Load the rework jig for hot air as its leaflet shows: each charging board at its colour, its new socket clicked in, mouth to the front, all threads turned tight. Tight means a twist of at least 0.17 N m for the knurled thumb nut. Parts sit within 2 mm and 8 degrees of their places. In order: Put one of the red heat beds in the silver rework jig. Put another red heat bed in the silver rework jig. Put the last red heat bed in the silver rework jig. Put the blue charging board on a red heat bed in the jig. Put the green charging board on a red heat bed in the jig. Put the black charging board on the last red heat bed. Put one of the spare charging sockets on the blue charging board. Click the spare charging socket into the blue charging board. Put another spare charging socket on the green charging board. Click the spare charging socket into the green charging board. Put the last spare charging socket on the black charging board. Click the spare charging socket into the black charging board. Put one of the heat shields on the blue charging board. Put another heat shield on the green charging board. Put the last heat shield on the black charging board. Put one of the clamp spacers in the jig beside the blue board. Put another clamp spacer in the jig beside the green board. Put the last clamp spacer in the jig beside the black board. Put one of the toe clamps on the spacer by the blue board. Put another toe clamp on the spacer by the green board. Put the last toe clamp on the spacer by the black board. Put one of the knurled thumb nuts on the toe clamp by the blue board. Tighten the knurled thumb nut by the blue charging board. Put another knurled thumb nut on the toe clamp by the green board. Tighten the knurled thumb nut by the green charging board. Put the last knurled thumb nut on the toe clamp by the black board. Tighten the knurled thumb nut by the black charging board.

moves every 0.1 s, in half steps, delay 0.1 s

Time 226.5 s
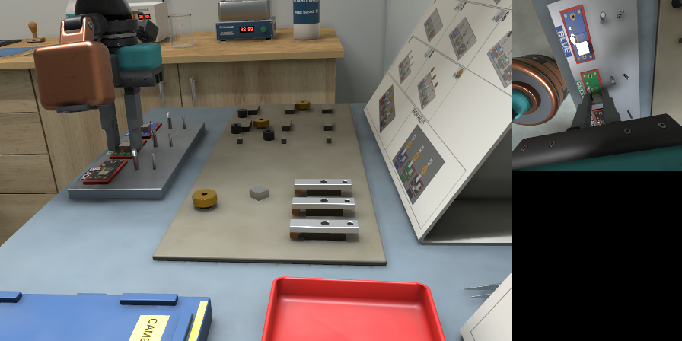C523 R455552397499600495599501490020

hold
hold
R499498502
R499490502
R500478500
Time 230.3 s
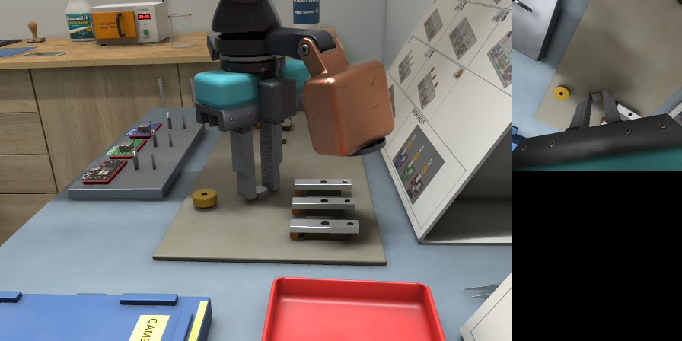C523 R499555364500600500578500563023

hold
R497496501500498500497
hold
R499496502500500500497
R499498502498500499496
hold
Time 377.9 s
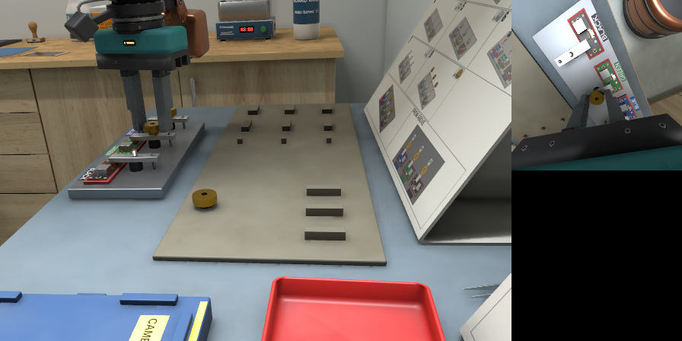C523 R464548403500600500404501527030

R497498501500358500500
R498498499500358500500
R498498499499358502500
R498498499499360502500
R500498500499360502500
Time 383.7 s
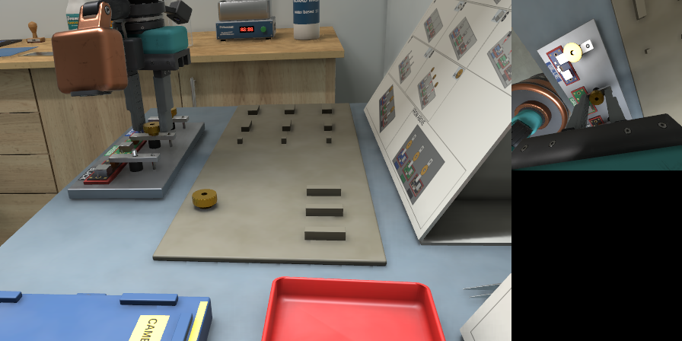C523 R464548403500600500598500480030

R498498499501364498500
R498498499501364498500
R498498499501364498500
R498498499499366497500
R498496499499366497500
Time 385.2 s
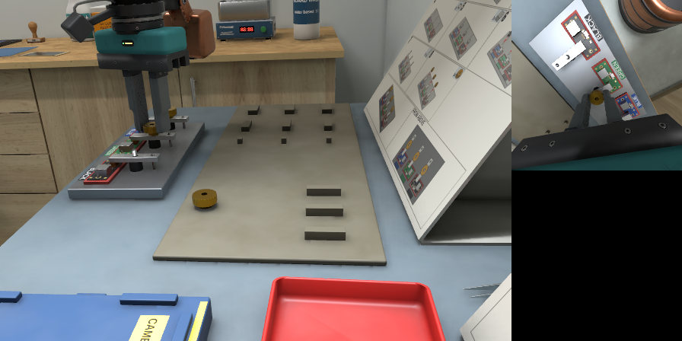C523 R464548403500600500408500540024

hold
R498498499500500500500
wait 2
R498498499500546500500
R498498499500592500500
R498498499500628500500
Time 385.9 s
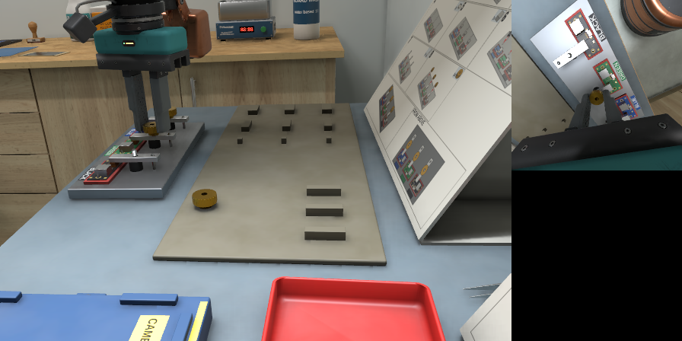C523 R464548403500600500412500547024

R498498499500636500500
R498498499500638500500
R498496499500640500500
R498496499500640500500
R498496499500640500500
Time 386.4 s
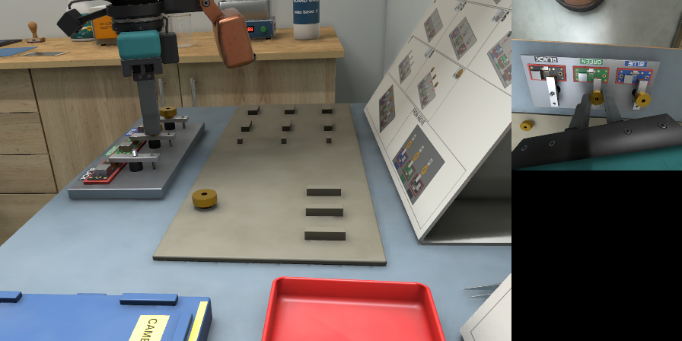C523 R464548403500600501492499600024

R498496499500638500500
R498496499500638500500
R498496499500638500500
R498496499499640502500
R498496499499640502500
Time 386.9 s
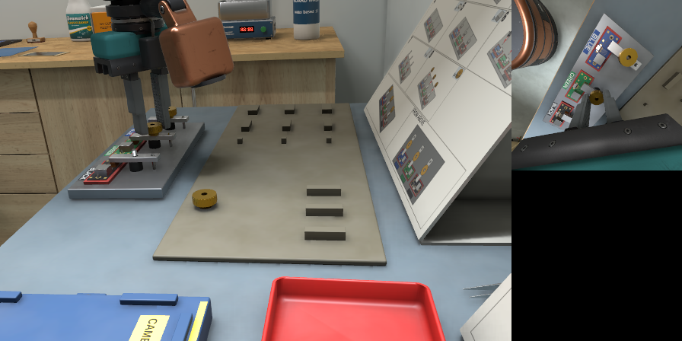C523 R464548403501600500581499558024

R497496501499640502500
R497496501500640500500
R497496501500632500500
R498496499502596501500
hold
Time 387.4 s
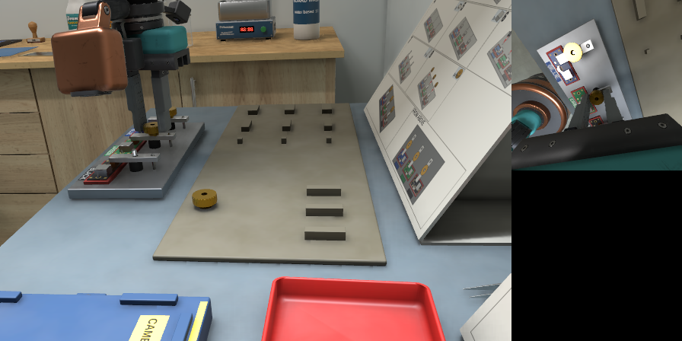C523 R464548403501600500593499463025

hold
hold
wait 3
R497498501500516500500
R497498501500528500500
R497498501500528500500
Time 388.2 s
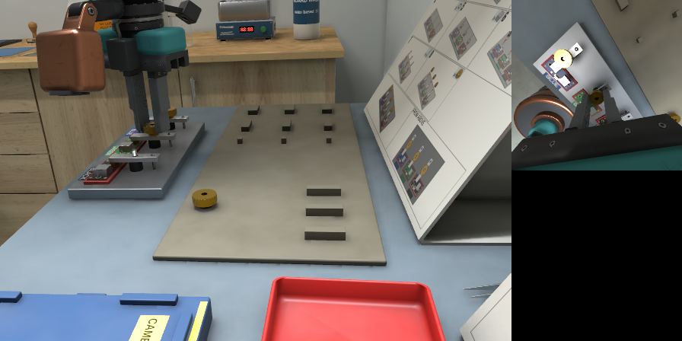C523 R464548403500600500587500451024

R498498499
hold
hold
hold
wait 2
R498498499500502500510
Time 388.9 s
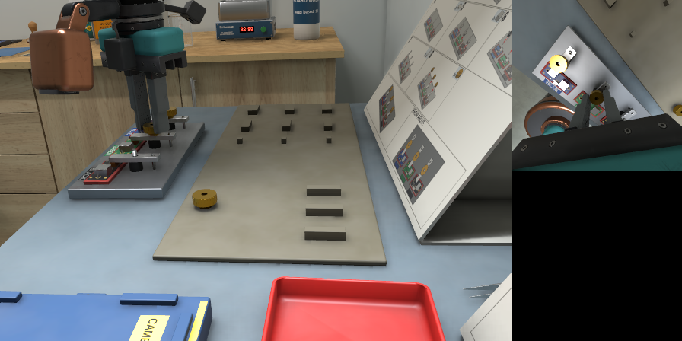C523 R464548403500600500580500440024

R498498499500502500506
hold
hold
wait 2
R497486501
R498474499500496500500
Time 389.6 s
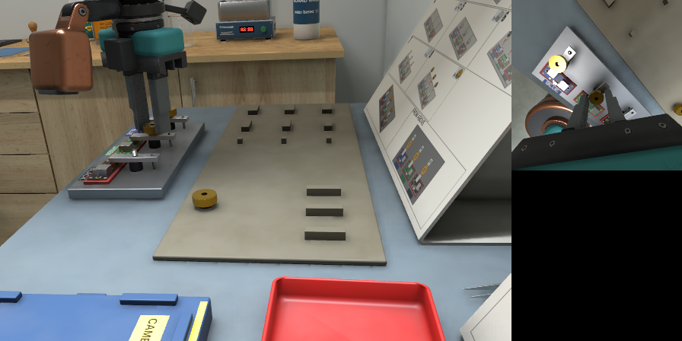C523 R464548403500600500580500439030

R506468487500482500500
R514470469500464500500
R529482438500434500500
R540490412500408500503
R551496390498390499500
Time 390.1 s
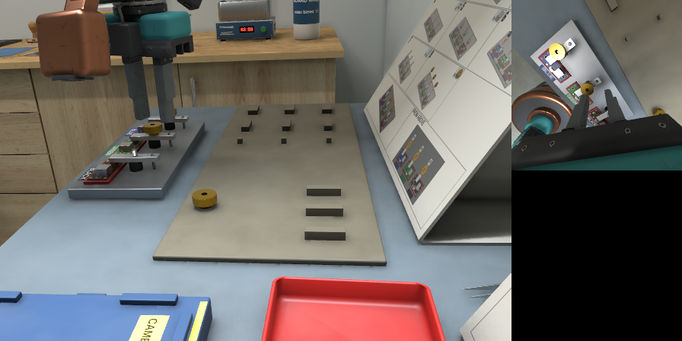C523 R467543397500600501592500461030

R554498381499382497500
R557500377499380497500
R556506379499380497500
R553512387498386499500
R544524402498400499500
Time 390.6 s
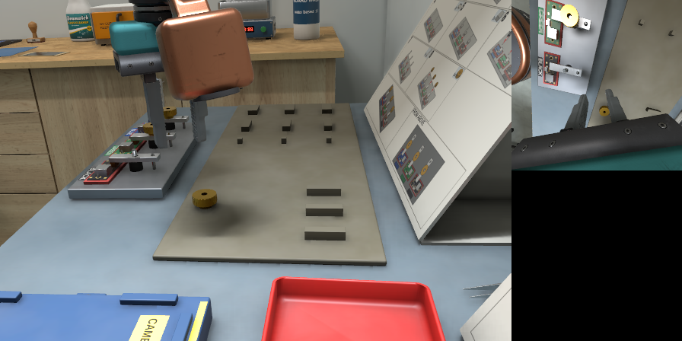C523 R479544372500600501589500545033

R533534424498420499500
R518534455499450497500
R508524479499476497500
hold
R500502500
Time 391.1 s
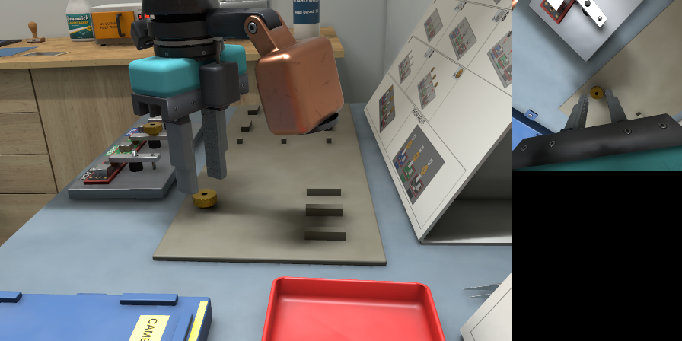C523 R485550360500600501561499580033

hold
R499498502500500500500
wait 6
R498496503
hold
hold
hold
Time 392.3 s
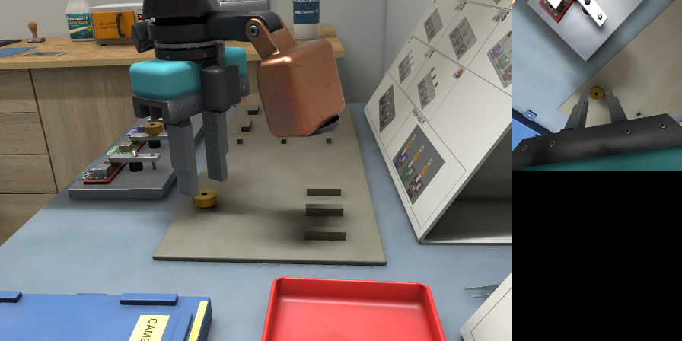C523 R485550360500600501561499580033

R497502501
R497506501
R497514501
R499520502
R499520502
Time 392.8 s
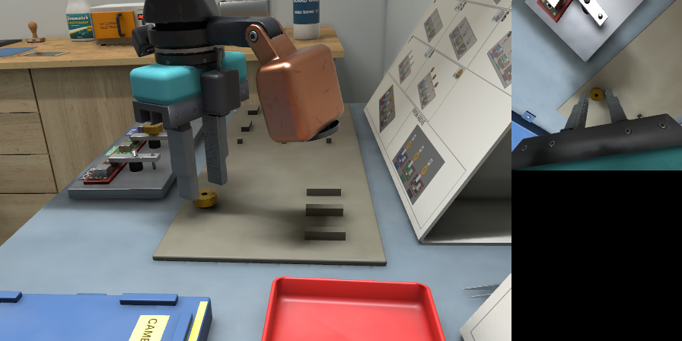C523 R485552360500600501561499580033

R499514502
R497506501
hold
hold
hold
R499498502500500500497
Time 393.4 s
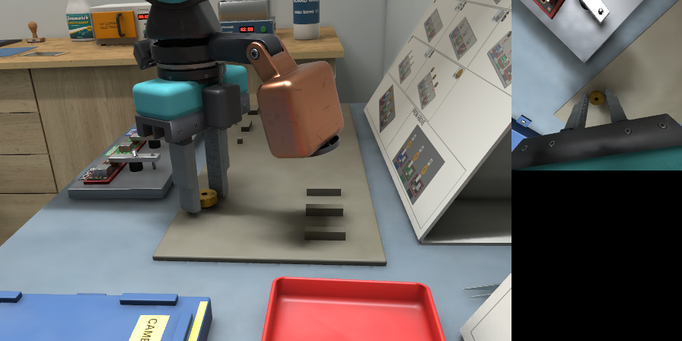C523 R485555360500600501561499580033

hold
R497498501500500500497
R497496501
R497496501498500499497
hold
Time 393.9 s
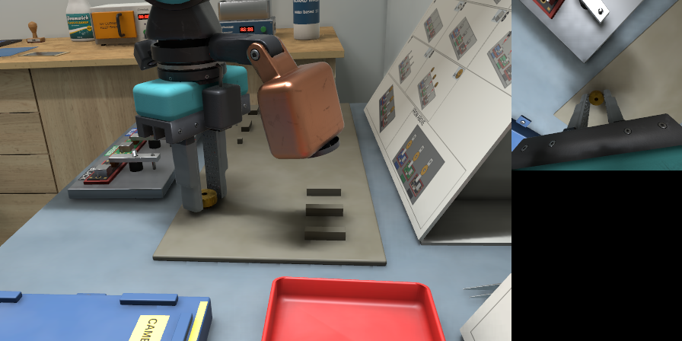C523 R485555360500600501561499580027

R499498502500500500497
hold
hold
R497496501500500500497
hold
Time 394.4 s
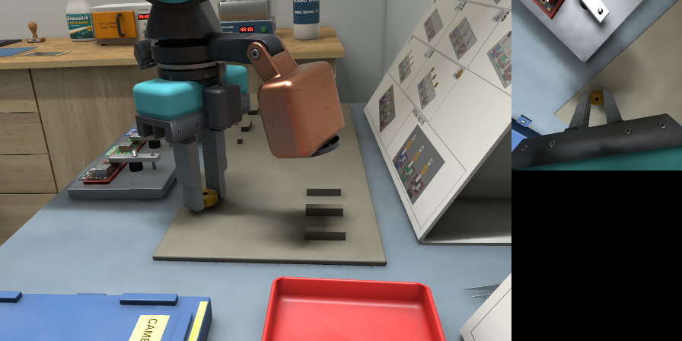C523 R485555360500600500561500580024

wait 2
R499486502500496500496
R498474503500488500500
R494450506500466500505
R489434510498438499500
R484434514498408499500
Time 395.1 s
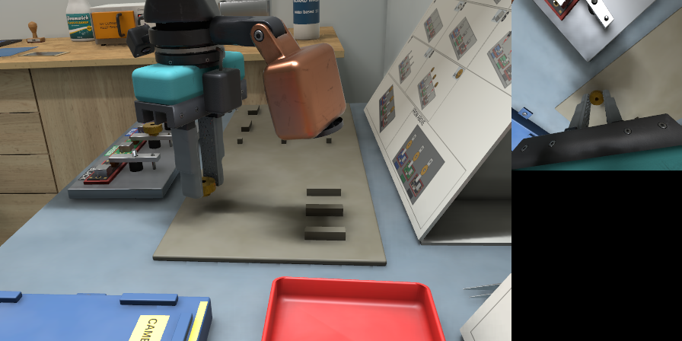C523 R485550361500600500551500586024

R479448520500386500500
R474470526500374500500
R468486532500370500500
R465494535500370500500
R464498536500370500500
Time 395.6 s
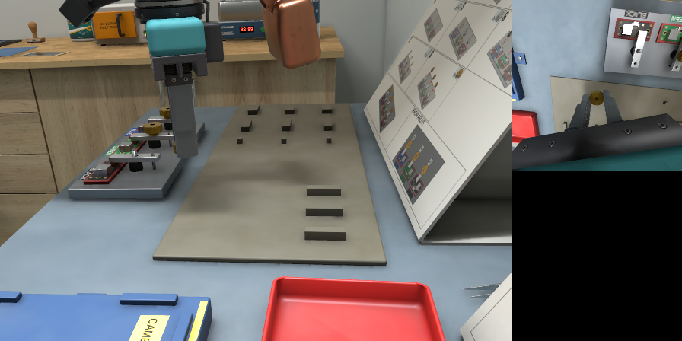C523 R480542365500600499469501595024

R464496536502368501500
R463496538502368501500
R463496538502368501500
R461498537500370500500
R461496537500370500500
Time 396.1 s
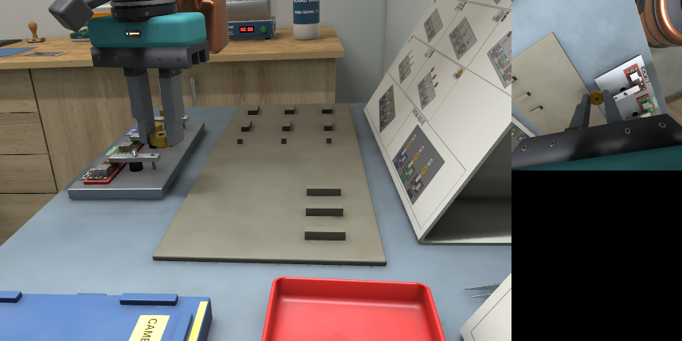C523 R472542373500600500404500528024

R463498538500368500500
R464496536500368500500
R468498532499368502500
R472498527499370502500
R476498523499374502500
